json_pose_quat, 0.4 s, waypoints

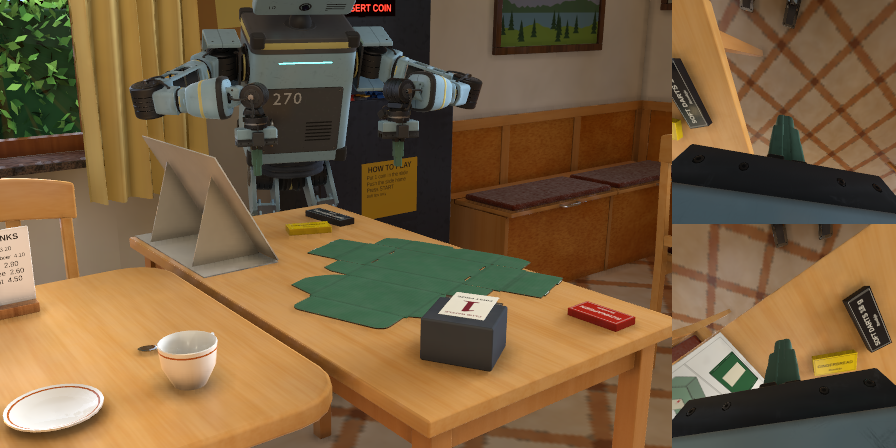R 425 -211 144, 0 0 -100, 1 100 0, 0. L 422 207 144, 0 -1 -100, 1 100 -1, 0. Base. Camera 2471 -565 541, -93 26 -26, 28 96 -1
{"right": {"position": [0.425, -0.211, 0.144], "rotation": [0.001, -0.004, -1.000, -0.001], "gripper": 0.000}, "left": {"position": [0.422, 0.207, 0.144], "rotation": [0.002, 0.002, 1.000, -0.004], "gripper": 0.000}, "base": [0.000, 0.000, 0.000]}

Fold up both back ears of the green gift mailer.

{"left": {"position": [0.422, 0.206, 0.144], "gripper": 0.001}, "base": [0.023, 0.070, -0.116]}
